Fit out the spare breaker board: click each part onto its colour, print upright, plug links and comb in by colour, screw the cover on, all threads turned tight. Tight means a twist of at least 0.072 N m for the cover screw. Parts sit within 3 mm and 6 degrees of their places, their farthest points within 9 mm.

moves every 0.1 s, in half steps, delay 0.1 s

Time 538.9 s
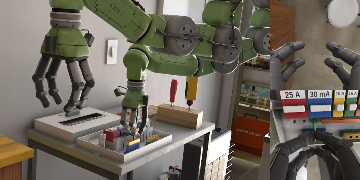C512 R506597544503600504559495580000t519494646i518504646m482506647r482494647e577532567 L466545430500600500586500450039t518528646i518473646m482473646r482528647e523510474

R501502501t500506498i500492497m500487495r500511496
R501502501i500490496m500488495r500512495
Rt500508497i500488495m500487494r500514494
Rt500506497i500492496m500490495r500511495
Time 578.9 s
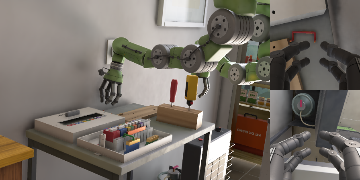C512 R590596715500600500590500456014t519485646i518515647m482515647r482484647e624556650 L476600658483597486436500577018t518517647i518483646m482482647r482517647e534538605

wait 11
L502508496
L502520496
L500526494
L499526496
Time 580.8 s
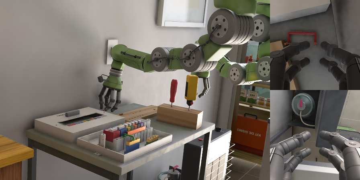C512 R590596715500600500590500456014t519485646i518515647m482515647r482484647e624556650 L476609657483597485436500577018t518517647i518483646m482482647r482517647e533541605

L500512497
hold
hold
Lt500497500i500502500m500503500r500497500
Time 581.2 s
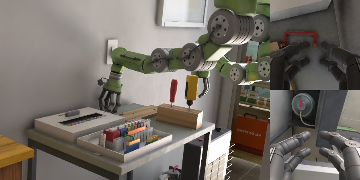C512 R590596715500600500590500456014t519485646i518515647m482515647r482484647e624556650 L476612657483597486436500577018t518517647i518483646m482482647r482517647e533541605

Lt500495500i500504500m500505500r500495500
Lt500495500
Lt500495500i500505500m500505500r500495500
Lt500495500i500505500m500505500r500495500
Lt500495500i500505500m500505500r500495500
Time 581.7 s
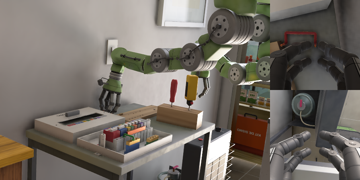C512 R590596715500600500590500456014t519485646i518515647m482515647r482484647e624556650 L476612657483597486436500577008t518511647i518487646m482487647r482512647e533541605

Lt500495500i500505500m500505500r500495500
Lt500495500i500505500m500505500r500495500
Lt500500499i500500499m500505500r500495500
Lt500497498i500504498m500503499r500498499
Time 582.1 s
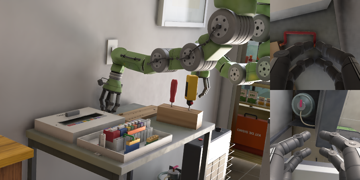C512 R590596715500600500590500456014t519485646i518515647m482515647r482484647e624556650 L476611657483597486436500577001t518507648i518490647m482492647r482507647e533541605

Lt500493496i500510495m500506496r500494496
Lt500490496i500514495m500510495r500489494
Li500513495m500510495
Li500512495
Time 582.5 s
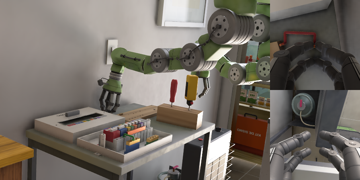C512 R590596715500600500590500456014t519485646i518515647m482515647r482484647e624556650 L476612657483597486436500577000t518506646i518491646m482494646r482505646e533541605

Lr500491496
hold
hold
L502482496
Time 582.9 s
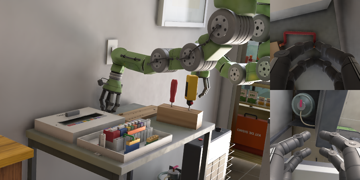C512 R590596715500600500590500456014t519485646i518515647m482515647r482484647e624556650 L476612657483597485436500577000t518506646i518491647m482494646r482505645e533541605

L502462496
L503446497501496499500
L506438497504492496500
L509444498507486493500
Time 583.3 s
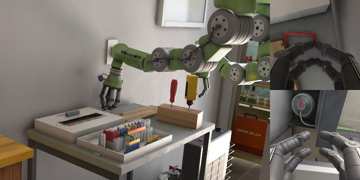C512 R590596715500600500590500456014t519485646i518515647m482515647r482484647e624556650 L476604657484598486435500576000t518506646i518491647m482494646r482505645e534539604

L511456498509480489500
L511468498511476488500
L511476498512476489500
L513484496512476489500
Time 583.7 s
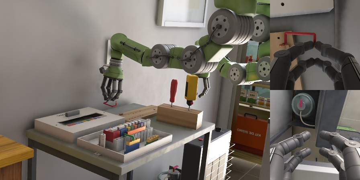C512 R590596715500600500590500456014t519485646i518515647m482515647r482484647e624556650 L478595658492599492424499565000t518506646i518491647m482494646r482505645e532537602

L513486496512478489500
L513488496513478491500
L513490496513476491500
L513492496515476492500
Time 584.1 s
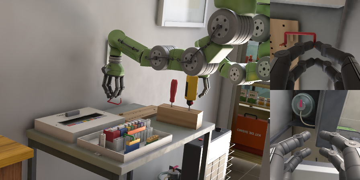C512 R590596715500600500590500456014t519485646i518515647m482515647r482484647e624556650 L481592658500600500414500551000t518506646i518491647m482494646r482505645e532540599

L514494498515476492500
L516496497515476492500
L514496498516476494500
L513496496517476495500
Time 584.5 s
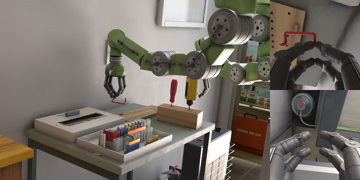C512 R590596715500600500590500456014t519485646i518515647m482515647r482484647e624556650 L484591658504599512406500535000t518506646i518491647m482494646r482505645e534546595

L514498495517476495500
L516498497517476495500
L516498497517476495500
L514498495516476497500
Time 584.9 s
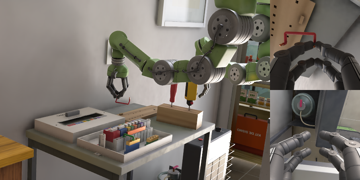C512 R590596715500600500590500456014t519485646i518515647m482515647r482484647e624556650 L487591659504597525402499517000t518506646i518491647m482494646r482505645e537554589

L514498495517476498500
L514498495518476500500
L514498495518476500500
L516498494518476500500
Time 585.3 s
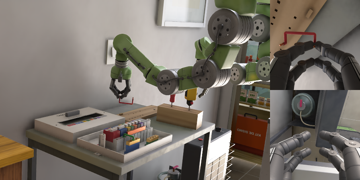C512 R590596715500600500590500456014t519485646i518515647m482515647r482484647e624556650 L490591658499593537400499499000t518506646i518491647m482494646r482505645e542561583

L516498494518478500500
L515500492518478502500
L515500492518478502500
L515500492518478502500
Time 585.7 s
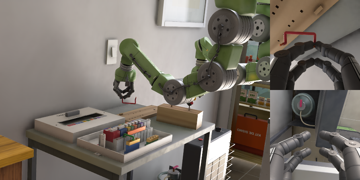C512 R590596715500600500590500456014t519485646i518515647m482515647r482484647e624556650 L493590658490587549402499482000t518506646i518491647m482494646r482505645e549569576

L515498492520478504500
L515500492519478507500
L515500490519478507500
L515500490519478507500
